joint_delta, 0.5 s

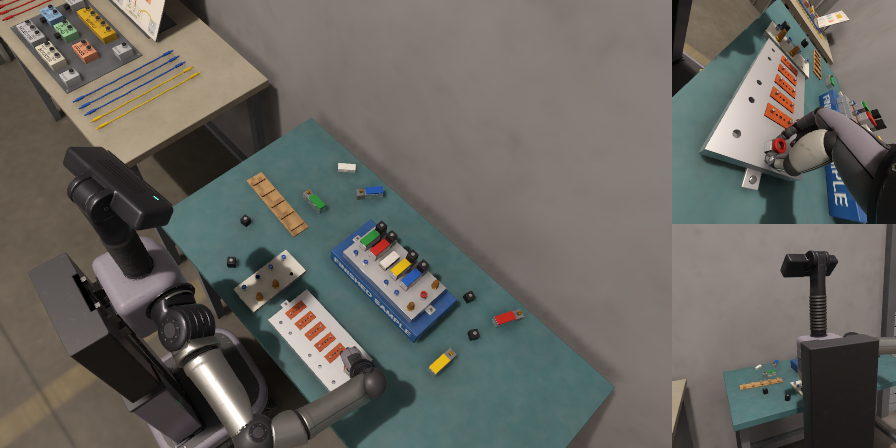R joints 131 97 36 91 -57 -73 -89, 368 -391 897, 0 -1 -100, 26 97 -1, 10, tips 13 23 104, 13 53 106, 5 36 62, -9 34 55. Torso joints 799. Base. Camera 65 -663 2323, 33 39 -86, 81 -59 4

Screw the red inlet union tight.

R461651608638312621848490t505535484i506469482m500500495r500500497 T499 B500500500
